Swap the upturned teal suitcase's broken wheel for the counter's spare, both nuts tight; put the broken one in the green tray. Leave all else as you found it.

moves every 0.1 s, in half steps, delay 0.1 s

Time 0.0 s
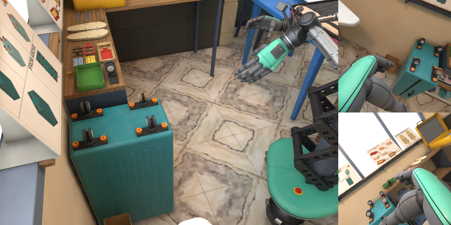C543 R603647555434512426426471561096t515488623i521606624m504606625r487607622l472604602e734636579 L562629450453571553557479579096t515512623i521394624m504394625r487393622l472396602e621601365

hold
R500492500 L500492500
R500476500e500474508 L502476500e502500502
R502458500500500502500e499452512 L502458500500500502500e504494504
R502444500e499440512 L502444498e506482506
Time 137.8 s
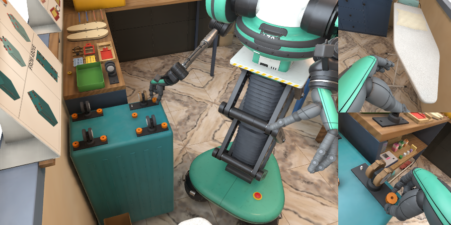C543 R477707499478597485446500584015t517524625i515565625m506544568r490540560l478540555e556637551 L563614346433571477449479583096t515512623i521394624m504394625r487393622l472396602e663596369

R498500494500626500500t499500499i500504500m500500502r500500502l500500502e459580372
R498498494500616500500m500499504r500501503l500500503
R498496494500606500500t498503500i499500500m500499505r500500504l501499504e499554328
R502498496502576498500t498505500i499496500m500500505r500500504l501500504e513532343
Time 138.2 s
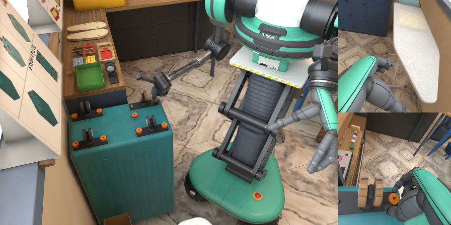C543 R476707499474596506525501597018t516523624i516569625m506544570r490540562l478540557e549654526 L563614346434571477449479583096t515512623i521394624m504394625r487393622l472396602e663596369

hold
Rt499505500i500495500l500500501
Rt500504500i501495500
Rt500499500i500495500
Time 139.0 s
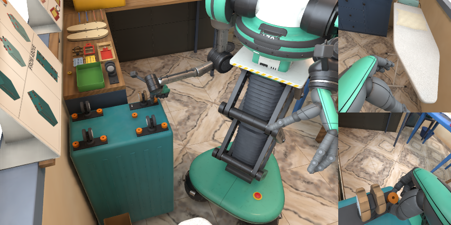C543 R477707499478597512548500588010t515528624i515563625m506544573r490540565l479539559e551658506 L563614346434571477449479583096t515512623i521394624m504394625r487393622l472396602e663596369

R500500506500402500500t502515496i502485496m500500497r500500497l501501497
R500500508500376500500i502485495m500500497r500500497
R498500508500372500500m500500497l500500498
R498500506500372500500m500500497r500500497l500500498e513404660
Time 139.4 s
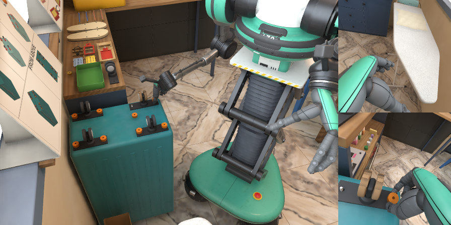C543 R477707499475597496484500599010t515528625i515562625m506544570r491540561l479540555e556653527 L563614346433571477449479584096t515512623i521394624m504394625r487393622l472396602e663596369

R496500504500372500500i502488496m500500497l500500498
R496500504500370498500t500517495m500500497r500501497l500501498e454366646
R496498502498382498500t499512497i501492498r500500499l500500499
R498498502498426500500t499504499i500498499m500500501r500500501l500500501e449412566
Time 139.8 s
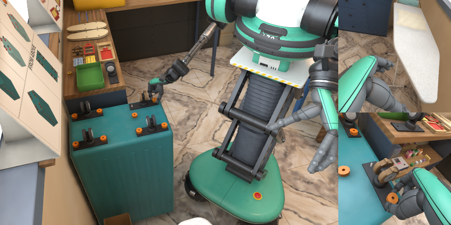C543 R477707499487597479413500550010t517528625i515561625m507544566r491540558l479540553e555632557 L563614346433571477449479584096t515512623i521394624m504394625r487393622l472396602e663596369

R500498502498482500500t499499500i500501500m500500502
R502500502500548502500t499498500
R504500500500598502500t499498500i500502500e564612409
R506500494498624500500t500499500i500502500e539626380
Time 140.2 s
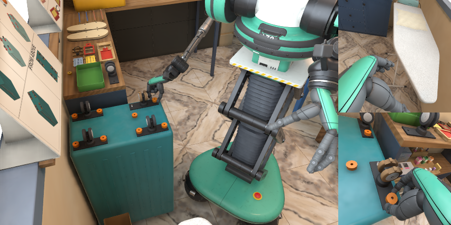C543 R477707500487597478414500551014t516525625i515563625m507544568r491540560l479540554e551625562 L563614346434571477449479584096t515512623i521394624m504394625r487393622l472396602e663596369

R504500492498628500500t501497500i500506500m500500502r500500501l500500501e485610383
R500500492500630500500t500498500m500499503r500500502l500500502e445588390
R498500496502626500500t499500499m500499504l500500503e443578382
R498498496502614498500m500499503r500500502l500500503
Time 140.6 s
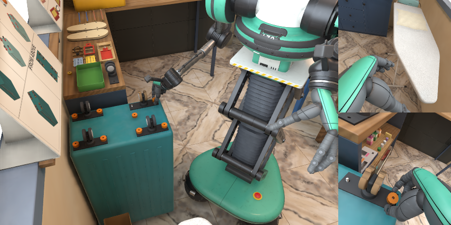C543 R477707499474596495485501599019t516522625i516568625m507544570r491540561l478540555e552647540 L563614346434571477449479583096t515512623i521394624m504394625r487393622l472396602e663596369

R498498496500602500500m500500502r499500502e499554340
R500498494500580500500t499505500i499496500m499500502r499500504l500499503e521536331
R506500496502546498500t499504500
R506502500i500496500
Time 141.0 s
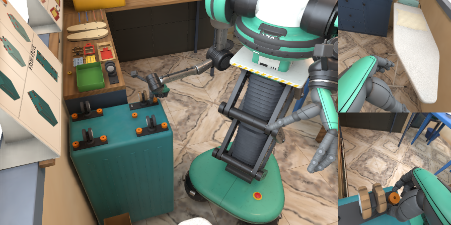C543 R476707499477597511547501588015t515526624i515568625m506543573r490540564l478539559e551657511 L563614346434571477449479583096t515512623i521394624m504394625r487393622l472396602e663596369

R500500504502502500500t500504500i501495500
R500500502500498500500i501495500
Rt500499500i500495500
R498500502500480500500t501504499i500496499e501496534
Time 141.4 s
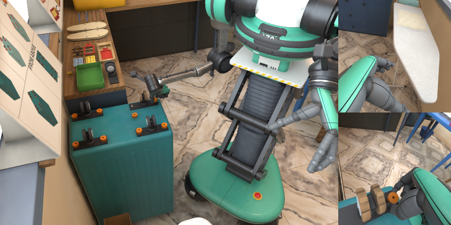C543 R477707499477597513548500587011t515527625i516564626m506543574r490540566l478539560e551658506 L563614346434571477449479584096t515512623i521394624m504394625r487393622l472396602e663596369

R496500504500436500500t501510497i501492497m500500498r500501498l501501498e508482604
R500500506500394500500t502513497i502489496m501500497r500500497
R502500506500376498500t501512497i502488496l501501497
R500500506500372500500t501514496i502488496m500500497r500500497
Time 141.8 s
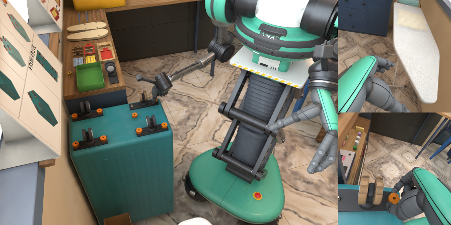C543 R477707499474597501501500600009t516528624i516562625m506543572r490540564l479540558e553655523 L563614345434571477449479584096t515512623i521394624m504394625r487393622l472396602e663596369

R498500504500372500500t499514496m500500497r500500497l501500498e503398658
R498498504500372500500m500500497l500500498
R496498504500372498500m500500497r500500497l500500498e448360638
R498498504498390498500t499508498i501493498m500500499r500500499
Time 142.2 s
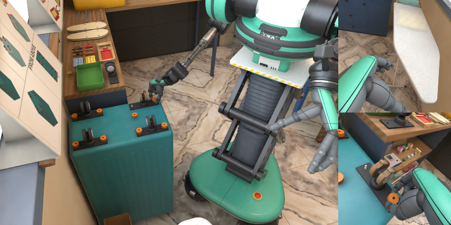C543 R476707499481597483431499572009t517528624i516562625m507543568r490540561l479540556e555636553 L563614345433571477449479583096t515512623i521394624m504394625r487393622l472396602e663596369

R500498504498436500500t500501500i500499500m500500501r500500501l500500501
R502498504498496500500t500499500i500501500m500500502e500490506
R502498502500562502500t499498500i500501500e542566454
R502500500500606502500t499498500i500502500
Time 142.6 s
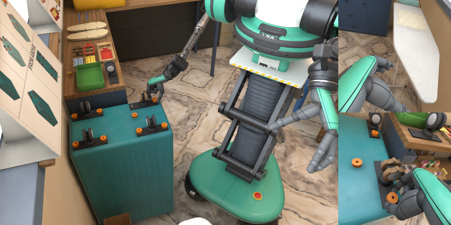C543 R477707499491597476408500538012t518527624i516564625m507543569r490540561l478540556e547621565 L563614346434571477449479583096t515512623i521394624m504394625r487393622l472396602e663596369

R504500494500624500500t500498500e541632376
R504500494500628500500t501499500i500502500e493614376
R500500494500630500500e459594378
R498500494502626500500t499500500i500503500m500500502r500500502l501500501
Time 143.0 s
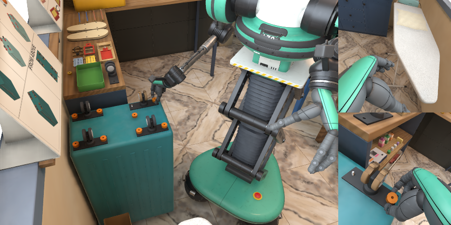C543 R477707499475596491467500594015t517524624i516566625m507543569r490540561l478540556e554643545 L563614346433571477449479583096t515512623i521394624m504394625r487393622l472396602e663596369

R498498494502614500500t498500500i499503500l501499502
R498496494500604500500t498502500i499500500m500500505r500500505l501499504e499550328
R500498496500572500500t498506500i499496500l500499503e512530351
R506504496500534498500r500500502
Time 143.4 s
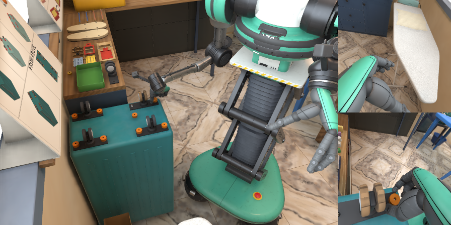C543 R476706499476596510542501591016t516525624i515568625m507543573r490540565l479539559e550657516 L563614346434571477449480583096t515512623i521394624m504394625r487393622l472396602e663596369

R504502500t499505500i500496500
Rt500501500i500499500
Rt501506498i501495498m500500499l500500499
Rt501512497i502490497m500500497r500500497l501500497
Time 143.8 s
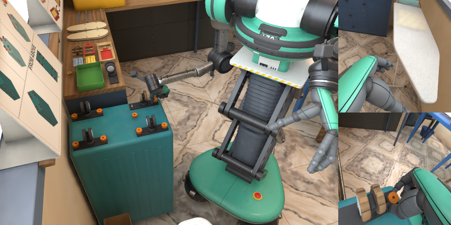C543 R477707499477597512548500588011t515528625i515565625m507543574r490540566l479539560e552658506 L563614346434571477449479584096t515512623i521394624m504394625r487393622l472396602e663596369

Rt501515495i502487496
R498498502500486500500m500500497r500500497l501501497e499496526
R498498504500442500500t501514496m500500497r500500497l501501497e514484588
R500500506500398500500m500500497r500500497
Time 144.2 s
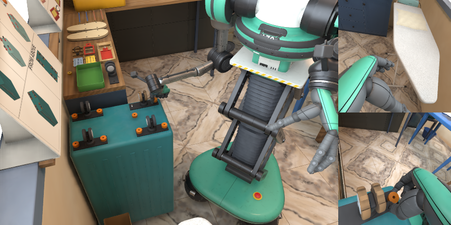C543 R477707499476597511542500591009t515530624i515564625m507543571r490540563l479539556e552658507 L563614345434571477449479583096t515512623i521394624m504394625r487393622l472396602e663596369

R502500508500376500500m500500497r500500497l500500498
R500498508500372500500m500500497r500500497l500500498
R496498506502370500500
R496500506500370500500m500500497r500501498l500501498e481382657
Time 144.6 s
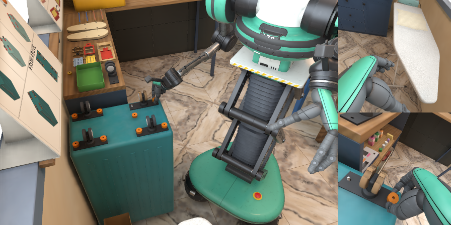C543 R477707499476597490461500592009t516528624i515562625m507544567r490540559l479540554e558648535 L563614345433571477449479583096t515512623i521394624m504394625r487393622l472396602e663596369

R496498504500370500500
R496498504500386498500t500510497i501494498e433370613
R498498502498430500500t499502500i500499500m500500501r500499501l500499501
R500498502498488500500t499499500i500501500m500500502
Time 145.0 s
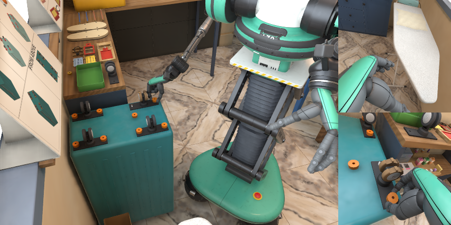C543 R477707499491597477406500534010t518528624i515562625m507544565r490541558l479541552e551625562 L563614346433571477449479584096t515512623i521394624m504394625r487393622l472396602e663596369

R502500500498556500500t499499500i500501500e542562456
R504500498500602500500t499499500i500502500
R504500496500624500500t499499500i500503500e537626380
R504500492500628500500t500498499i500503500e481606383
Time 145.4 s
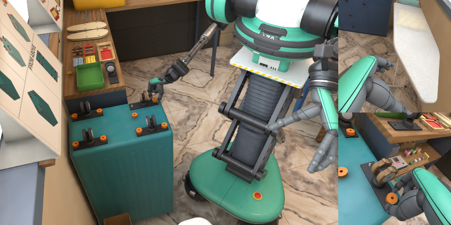C543 R477707500482597481429500570014t516524625i515564625m507544567r491539559l478540553e555632556 L563614346433571477449479583096t515512623i521394624m504394625r487393622l472396602e663596369

R500500492500630500500e441586392
R498498494502624500500t500499499i500502500m500500502r500500502l500500502e445574382
R500498496502612500500i500502500m499500505l500500504
R498496496502600500500t499501501i499503501m499500506r500501504e503554336
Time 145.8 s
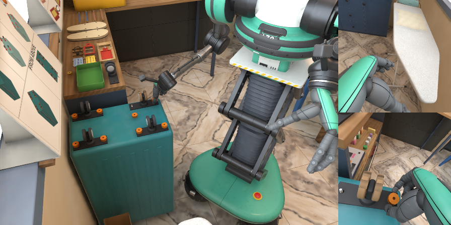C543 R477707499474597501507501600017t516523624i515567625m507543568r491539560l478539554e550651533 L563614346434571477449480583096t515512623i521394624m504394625r487393622l472396602e663596369

R500500496500578500500t499504501i500498501m499500506r499501506l501500505e521536333
R506502494500542498500
Rt500506500i500494500
R500500504502500500500t500506500i500493500r500500501
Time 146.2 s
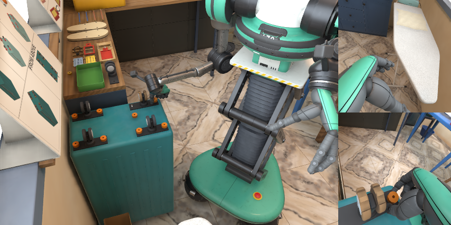C543 R477707498477597512549500587013t515526625i515566626m506543574r490540566l479539560e551658506 L563614345433571477449479583096t515512623i521394624m504394625r487393622l472396602e663596369

Rt500505500i500493500
Rt500504499i500496499
R498500502500476500500t501510497i501492497m500500498r500500498l500500498e500496544
R496500504500430500500t501515495i502487495m500500497r500500497e509480612
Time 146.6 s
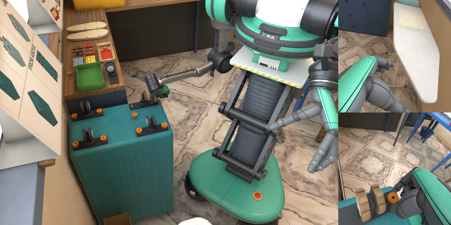C543 R477707499477597512548500588010t515528625i515564626m506543575r490540566l479539560e551658506 L563614346433571477449479583096t515512623i521394624m504394625r487393622l472396602e663596369

R500500506500392500500t502515495i503485495l501500497
R500500506500376500500t502516495i503484495m500500497r500500497
R500500506500372500500t502516496i502486496m500500497r500500497l501500497
R498498506500370500500m500500497e501394660
